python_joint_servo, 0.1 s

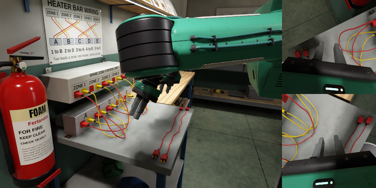R joints 97 19 -115 115 -108 93 -27, 507 -108 148, 29 -41 -87, -82 -57 -1, 27. L joints 85 41 -102 119 57 -99 135, 530 226 142, 30 40 -87, 81 -59 1, 27. Torso joints 678. Base. Camera 272 812 424, 35 -89 -30, -93 -38 3
right.servo_j([1.696, 0.335, -2.005, 2.006, -1.887, 1.624, -0.474])
right.gripper.move(0.027)
left.servo_j([1.477, 0.708, -1.788, 2.085, 0.992, -1.732, 2.354])
left.gripper.move(0.027)
torso.move(0.678)
base.move(0.000, 0.000, 0.000)

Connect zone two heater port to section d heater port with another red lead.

right.servo_j([1.682, 0.428, -2.030, 2.092, -1.873, 1.655, -0.330])
left.servo_j([1.428, 0.694, -1.794, 2.116, 1.014, -1.798, 2.545])
torso.move(0.677)
